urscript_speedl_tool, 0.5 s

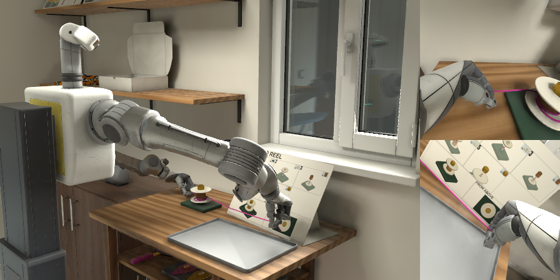R 226 608 1577, 0 100 0, 66 0 75, 0, tips 19 45 122, 20 55 123, 7 48 67, -11 47 60. L -87 656 2107, 52 74 -43, -64 0 -77, 0, tips 19 -45 122, 20 -56 124, 7 -49 68, -11 -47 60. Base. Camera 673, 0 19 98, 100 1 0

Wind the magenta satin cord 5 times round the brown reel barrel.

speedl(in_tool([-0.006, -0.003, 0.000, 0.00, 0.00, 0.00]), a=5) # right
rq_move(255) # right
set_thumb([0.000, 0.000, 0.000]) # right
set_index([0.000, 0.000, 0.000]) # right
set_middle([0.000, 0.000, 0.000]) # right
set_ring([0.000, 0.000, 0.000]) # right
speedl(in_tool([0.000, 0.000, 0.000, 0.00, 0.00, 0.00]), a=5) # left
rq_move(255) # left
set_thumb([0.000, 0.000, 0.000]) # left
set_index([0.000, 0.000, 0.000]) # left
set_middle([0.000, 0.000, 0.000]) # left
set_ring([0.000, 0.000, 0.000]) # left
set_base([0.000, 0.000, 0.000])
